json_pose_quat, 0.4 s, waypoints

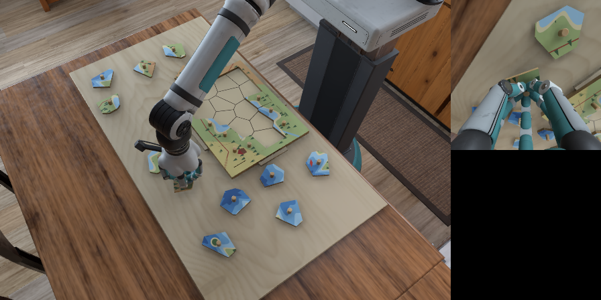R 747 186 69, 0 0 -100, -98 18 0, 8, tips 0 -11 146, 11 -4 146, 7 10 147, -7 10 146, -11 -3 147. Base. Camera 893 624 907, -28 -45 -85, -83 55 -1
{"arm": {"position": [0.747, 0.186, 0.069], "rotation": [0.000, 0.640, -0.768, 0.001], "gripper": 0.008, "thumb": [0.000, -0.011, 0.146], "index": [0.011, -0.004, 0.146], "middle": [0.007, 0.010, 0.147], "ring": [-0.007, 0.010, 0.146], "little": [-0.011, -0.003, 0.147]}, "base": [0.000, 0.000, 0.000]}

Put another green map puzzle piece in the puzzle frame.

{"arm": {"position": [0.671, 0.144, 0.088], "rotation": [0.000, 0.392, -0.920, -0.002], "gripper": 0.000, "thumb": [0.000, -0.005, 0.143], "index": [0.002, -0.001, 0.141], "middle": [0.002, 0.002, 0.141], "ring": [-0.002, 0.002, 0.141], "little": [0.000, 0.000, 0.141]}}
